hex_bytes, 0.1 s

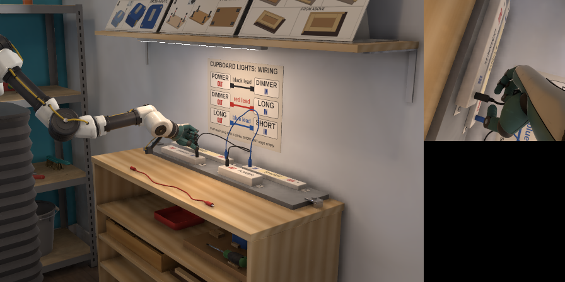R -47 494 1919, 85 53 7, -8 0 100, 12, tips 17 28 106, 18 66 108, 6 43 74, -10 41 63, -21 39 59. Base. Camera 568, 0 24 97, 100 0 0

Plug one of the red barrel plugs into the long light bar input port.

8057FF7FA800800800E418008008008047F27FD800800800800800813800800800800800800
